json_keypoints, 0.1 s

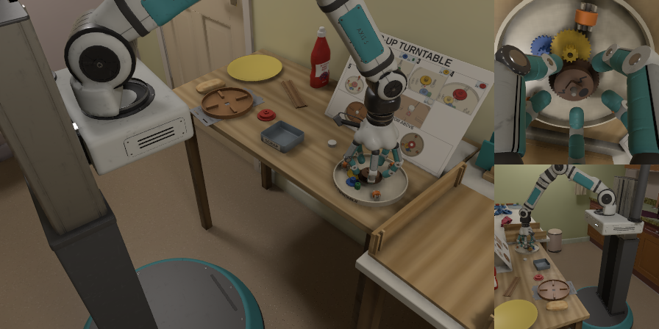R 574 -222 43, 0 0 -100, 88 -47 0, 58, tips 0 -36 147, 36 -12 146, 22 30 146, -22 30 147, -37 -12 146. Camera -94 -761 773, 38 66 -65, 84 -54 -7
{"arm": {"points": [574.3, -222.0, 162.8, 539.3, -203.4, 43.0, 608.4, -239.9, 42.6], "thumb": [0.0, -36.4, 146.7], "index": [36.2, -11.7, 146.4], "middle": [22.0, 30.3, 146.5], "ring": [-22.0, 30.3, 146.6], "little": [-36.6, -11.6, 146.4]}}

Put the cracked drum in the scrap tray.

{"arm": {"points": [573.7, -222.2, 154.5, 547.3, -208.1, 34.6, 599.6, -235.6, 34.4], "thumb": [0.0, -28.3, 146.7], "index": [25.7, -8.2, 146.4], "middle": [15.5, 21.8, 146.5], "ring": [-16.4, 22.3, 146.6], "little": [-26.1, -8.6, 146.4]}}
